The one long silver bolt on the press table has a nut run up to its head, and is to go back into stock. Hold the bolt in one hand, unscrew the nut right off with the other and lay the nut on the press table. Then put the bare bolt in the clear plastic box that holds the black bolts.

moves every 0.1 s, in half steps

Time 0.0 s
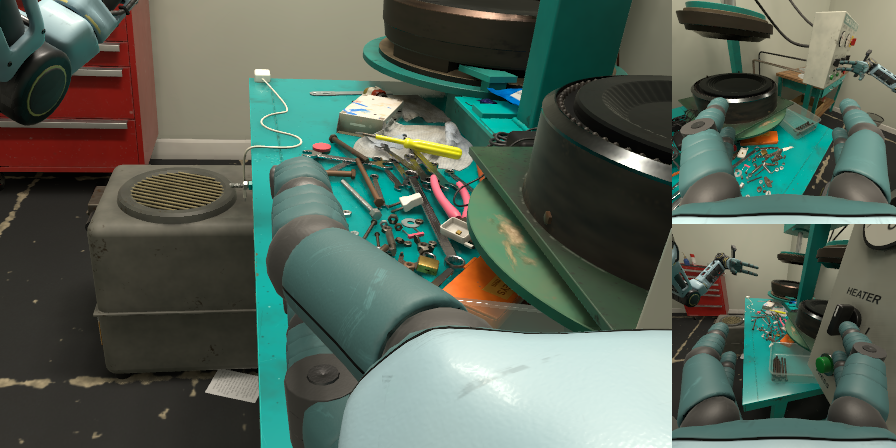C528 R515520285516507599598487485112t519434631i519566631m481566631r481434631e436543216 L487514438570507429429492430112t519566631i519434631m481434631r481566631e416549421

R498500499 L498498499
Lt500502499i500498499m500498499r500502499
Lt500510495i500490495m500490495r500510495
L498500499t500520489i500480489m500480489r500520489
Lt500524484i500475484m500475484r500525484
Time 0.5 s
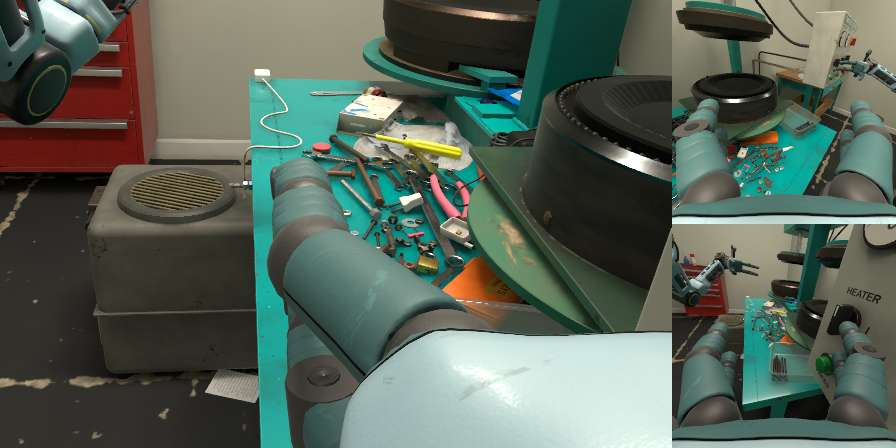C528 R515520285516507599598487485112t519434631i519566631m481566631r481434631e436543216 L487514438570507429429492430112t519580624i519422625m481422625r481578625e416549421

Lt500519486i500480485m500480485r500520485
Li500488490m500488490r500512490
hold
hold
R498500503t500501500i500499500m500499500r500501500 L498502499500498500500t500499501i500501501m500501501r500499501
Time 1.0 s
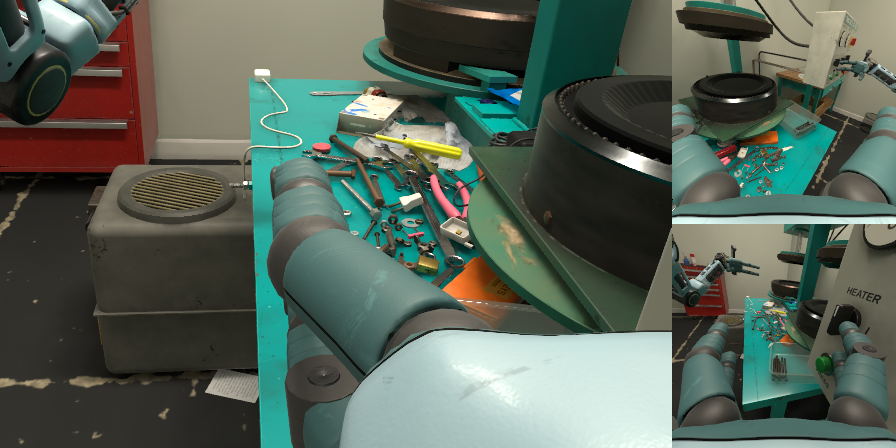C528 R515520285516507599598487485112t519434631i519566631m481566631r481434631e436543216 L487514438570507429429492430112t519594613i519407614m481407614r481593614e416549421

R490510522502502501500t500512500i500488500m500488500r500512500 L505514504502490507500t500487509i500513509m500513509r500487509
R479522545 L511530509504480514500
R471534569503504502500t500511500i500489500m500489500r500511500 L518546512507472523500t500488508i500512508m500512508r500488508
R464542584503506502500t500510499i500490499m500490499r500510499 L523554516509464527500t500489506i500511506m500511506r500489506
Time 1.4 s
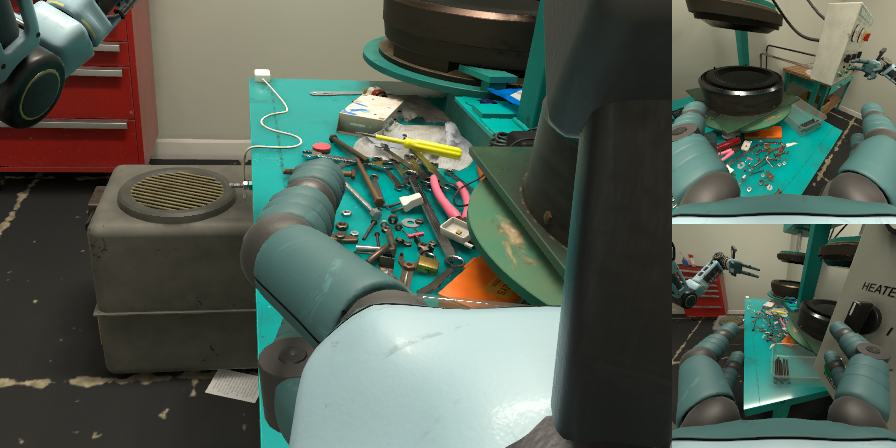C528 R513523291517506598598488484092t519446631i519555632m481555632r481445632e434544218 L489518439575512434435489424112t519582621i519418621m481418621r481582621e414549419

R462544592505506504500t500511500i500490500m500490500r500510500 L525560517509462530500t500490506i500509506m500509506r500491506
R464546594505508504500t500511500i500489500m500489500r500511500 L528562517509460530500t500486508i500512507m500512507r500488507
R465546595505506504500t500512500i500489500m500489500r500511500 L528562517509460530500t500489506i500513507m500513507r500487507
R467548596503508505500t500512500i500489500m500489500r500511500 L528562517509460530500t500498501i500506503m500506503r500494503
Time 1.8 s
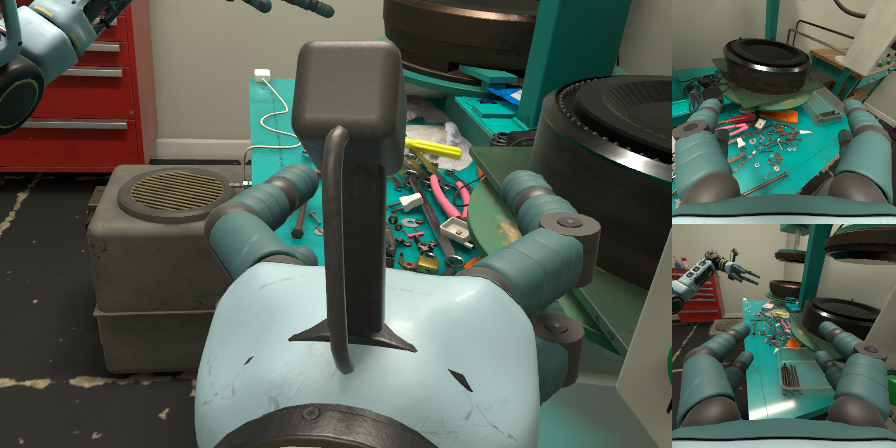C528 R508530306520504598598490480068t519459631i519543631m481543631r481457631e429547222 L494528443583528452455483412112t519568630i519430629m481430629r481570629e409550415

R467548596t500512500i500489500m500489500r500511500 L528562517510460529500t500488504i500523507m500523507r500477507
R465548595502506504500t500512500i500489500m500489500r500511500 L528562517510460529500t500496501i500504501m500504501r500496501
R461548594502506504500t500512500i500488500m500488500r500512500 L529562515510460529500t500494502i500506502m500506502r500494502
R458548594503508505500t500505500i500488500m500488500r500512500 L529562515509460530500t500486503i500519503m500519503r500481503
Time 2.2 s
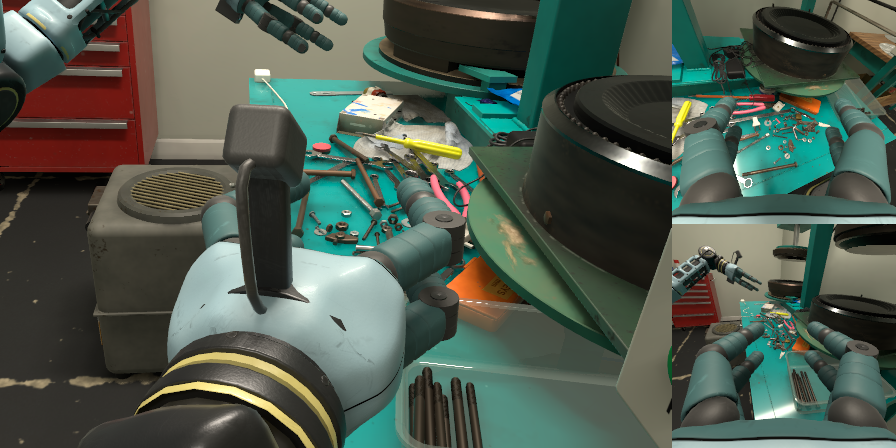C528 R504537319523503597597492477044t519472631i519532632m481532632r481468632e426550227 L498537446585542470475483405104t519561632i519441633m481441633r481559633e406551412

R455548595503508505500t500506500i500493500m500493500r500507500 L529562515509460530500t500502499i500496498m500496498r500504498
R455548595503506505500i500494500m500494500r500506500 L528562517509460530500
R457548596503506505500t500504499i500495499m500495499r500505499 L530562517509460530500
R460548596502506504500t500510497i500485495m500485495r500515495 L530562517509458530500i500494498m500494498
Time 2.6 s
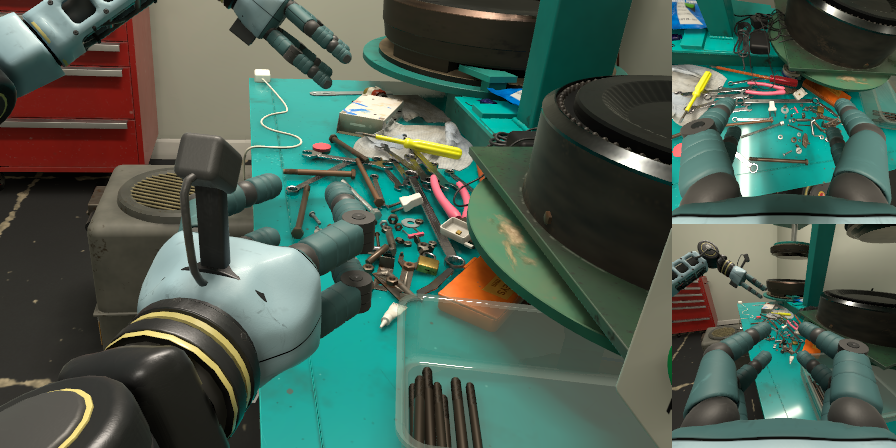C528 R497546336528502596596496472026t519480631i519522631m481522631r481478631e422553235 L503549449580559493502485401107t519562631i519439632m481439632r481561632e404550412

R461548594502506504500t500501500i500498500m500498500r500502500 L532562515510458529500e519502508
R462546592503506502500t500498501 L532562515510460529500r500501500e528506510
R463544585503506502500 L535568517509462527500e537506512
R466540578502504504500 L537572517509464527500e544506512
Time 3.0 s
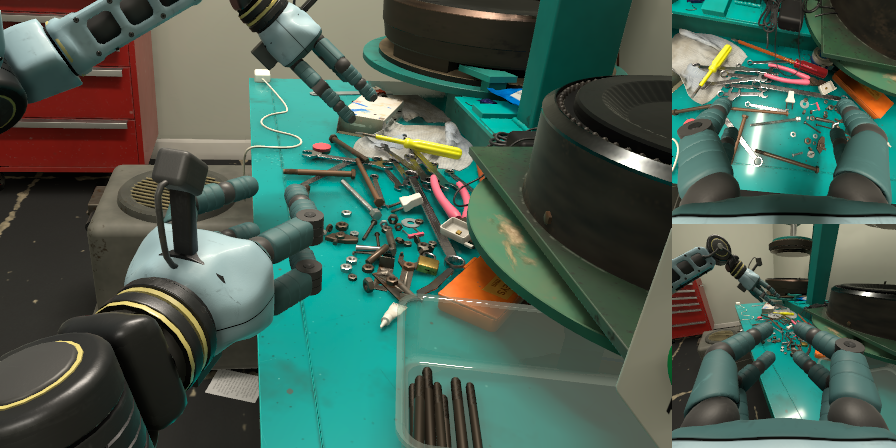C528 R491553351532500595595498468022t519481631i519519631m481519631r481481631e419556245 L508560453569571512525492403109t519563631i519437631m481437631r481563631e408551414

R472534567502504504500 L539576518507472521500e542508508
R478528554r500499500 L537572514504482514500
R485520534 L525552510
L513528503
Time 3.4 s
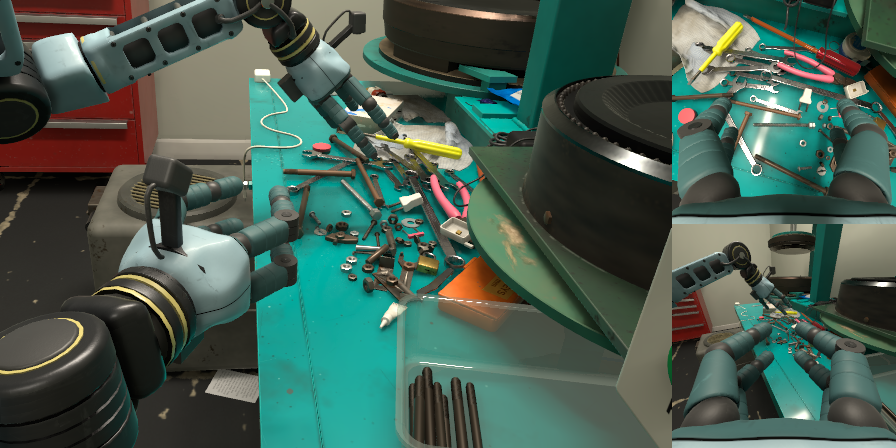C528 R488558360533500594594500467023t519480631i519520631m481520631r481480631e417557252 L514571456560576522537498407110t519563631i519437631m481437631r481563631e414552415

hold
hold
hold
hold
hold
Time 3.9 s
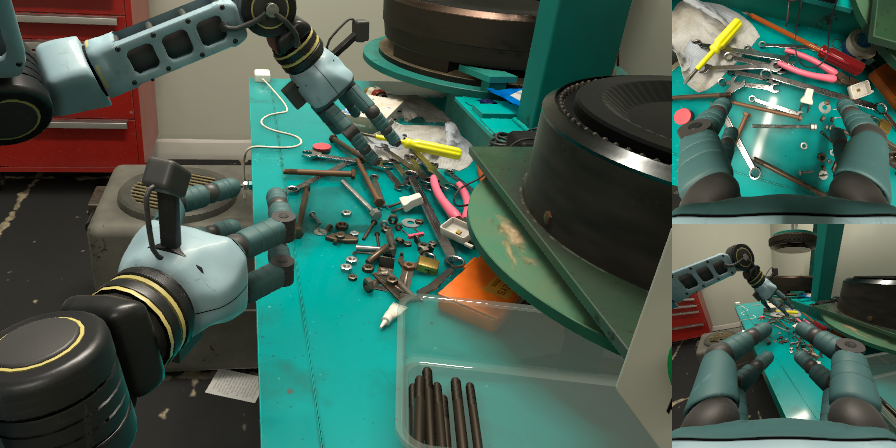C528 R487558361533500594594500467023t519480631i519520631m481520631r481480631e417557253 L515573456560577523537498407110t519563631i519437631m481437631r481563631e414552415

hold
R498498496
L498496496
hold
hold
L498498499
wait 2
R498504496 L498502499
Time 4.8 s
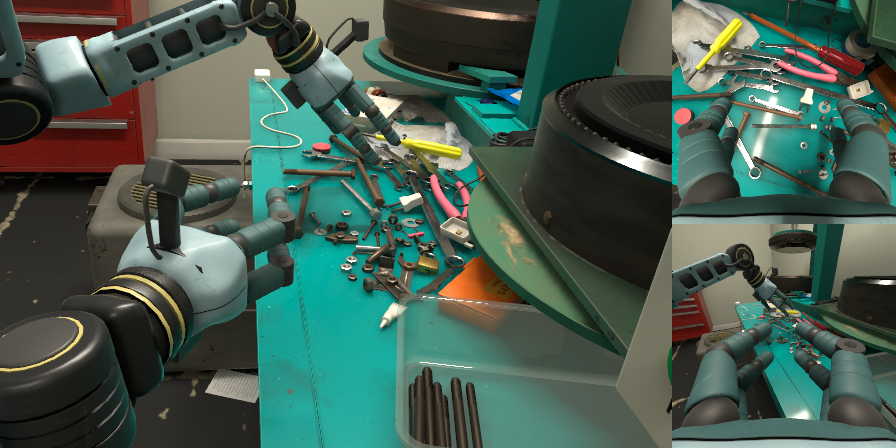C528 R487558361533500594594500467023t519480631i519520631m481520631r481480631e417557252 L515573456560577523537498407110t519563631i519437631m481437631r481563631e414552415

R498518496e496516502 L500516497e501518498
R500536497e496534502 L500534497e501536498
R498552499e499550502 L500552497e500552497
R498558499e501556498 L498558499e500556497
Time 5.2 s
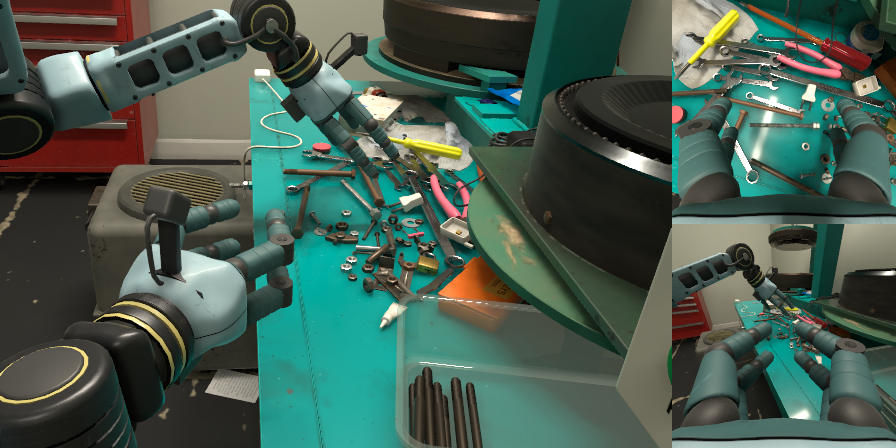C528 R487564361533500594594500467023t519480631i519520631m481520631r481480631e417561253 L515578456560577523537498407110t519563631i519437631m481437631r481563631e414556415

R498556499e500556500 L498556499e500556500
R500542497e496548502 L498540499e502548501
Re496530502 L500522497
hold
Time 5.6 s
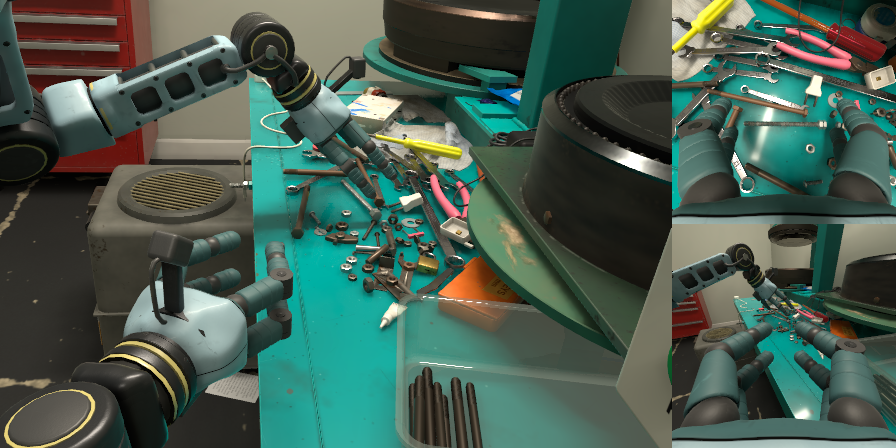C528 R487570361533500594594500467023t519480631i519520631m481520631r481480631e417568253 L515585456560577523537498407110t519563631i519437631m481437631r481563631e414564415

hold
hold
L498512499
L497526500
L496536502
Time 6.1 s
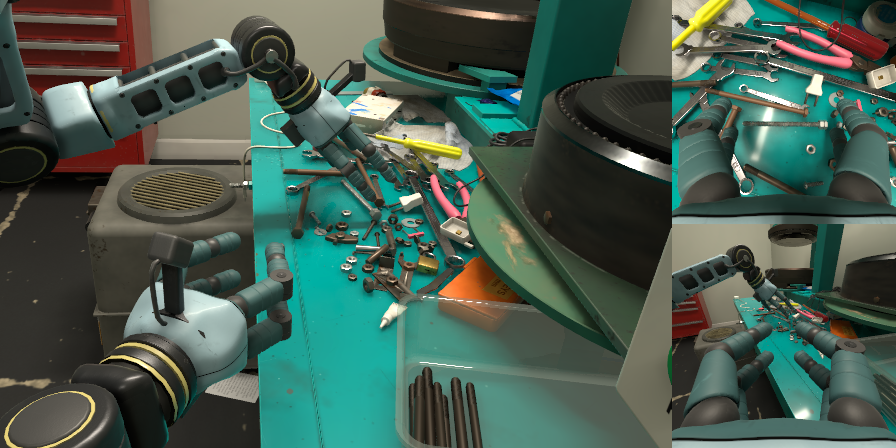C528 R487571361533500594594500467023t519480631i519520631m481520631r481480631e417569253 L515586456560577523537498407110t519563631i519437631m481437631r481563631e414565414

L497538500
L498534499
L498528499
L498518499
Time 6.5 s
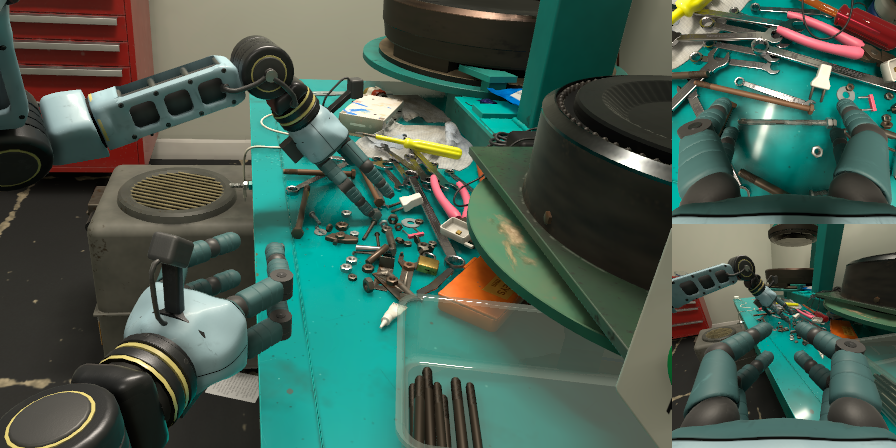C528 R487571361533500594594500467023t519480631i519520631m481520631r481480631e417569253 L515592456560577523537498407110t519563631i519437631m481437631r481563631e413565413

hold
hold
hold
L500502497500500500500t500506499i500494499m500494499r500505499
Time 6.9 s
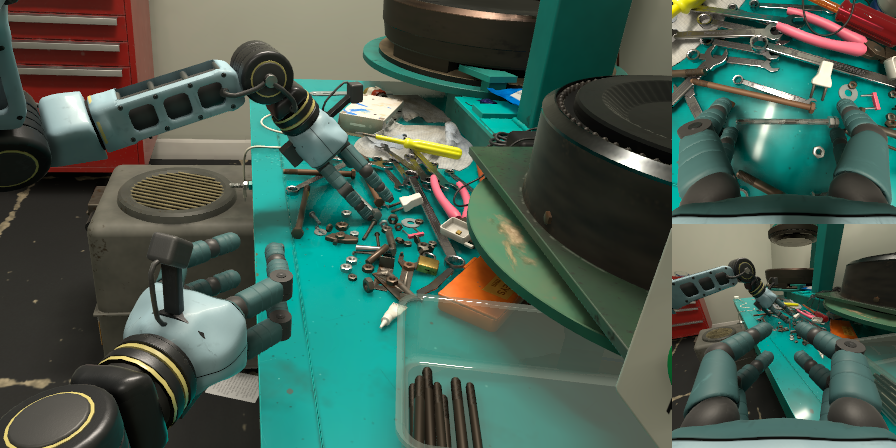C528 R487571361533500594594500467023t519480631i519520631m481520631r481480631e417569253 L514593456560577523537499407110t519563631i519437631m481437631r481563631e413565413

Lt500511496i500489496m500487495r500510496
L501502496t500509496i500490496m500486494
L501500496m500488494
L502498494m500494496r500503498
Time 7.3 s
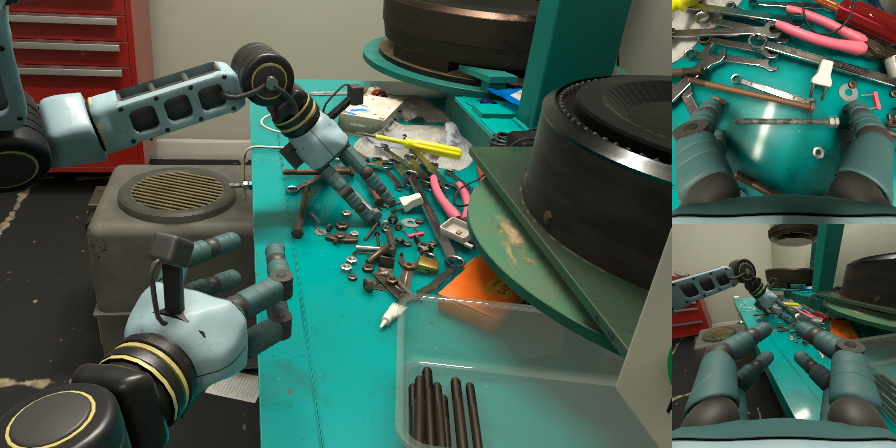C528 R487571361533500594594500467023t519480631i519520631m481520631r481480631e417569253 L515594456560577523537498407112t519573627i519427627m481424626r481572628e413565413

Lm500500499
L499498494m500502501
L499498494m500503502
hold
